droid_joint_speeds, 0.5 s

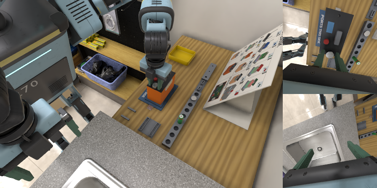R joints 136 26 -85 93 -68 104 -109, 461 -101 328, 0 0 -100, 0 100 0, 110. L joints -31 120 48 121 100 -73 -30, 415 311 127, 0 0 -100, 99 12 -1, 33. Torso joints 441. Base. Camera 701 -58 692, -42 42 -80, 76 65 -6

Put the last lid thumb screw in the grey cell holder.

[0.04, 0.00, -0.03, 0.00, 0.02, -0.02, -0.01, 0.00, -0.08, -0.04, 0.12, 0.00, -0.03, -0.06, -2.22, 0.70, -0.002, 0.000, 0.000, 0.000]
